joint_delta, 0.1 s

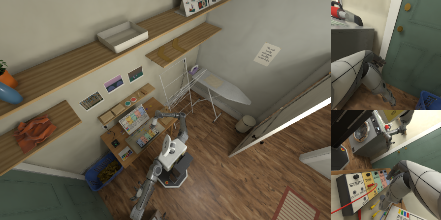R joints 41 54 -31 115 111 -72 -77, 540 -136 919, 22 38 -90, -57 79 20, 34, tips 14 16 126, 16 86 128, 7 47 80, -11 44 71. L joints -54 81 -40 137 -26 -102 -141, 118 581 800, 59 47 -66, 59 -81 -4, 104, tips 9 10 133, 25 -112 135, 6 -113 135, -11 -113 131. Torso joints 677. Base. Camera -158 308 2603, 38 -39 -84, -72 -70 0

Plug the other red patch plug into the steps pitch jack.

R548482475439507475570505t499497502i500502501m500500500r500500500 L499500500500500501501500 B500500500
